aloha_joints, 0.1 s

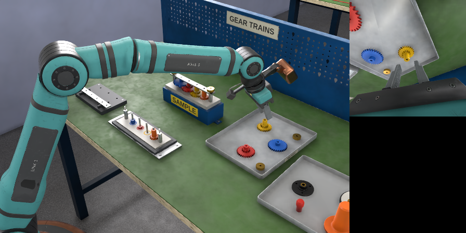R joints 46 22 83 0 53 0, 677 -642 70, 26 -27 -93, 72 70 0, 35. Camera -459 -861 834, 74 37 -56, 42 -91 -5
[0.807, 0.375, 1.450, 0.006, 0.926, -0.007, 0.32]

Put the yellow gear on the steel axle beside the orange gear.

[0.806, 0.384, 1.490, 0.005, 0.875, -0.007, 0.32]
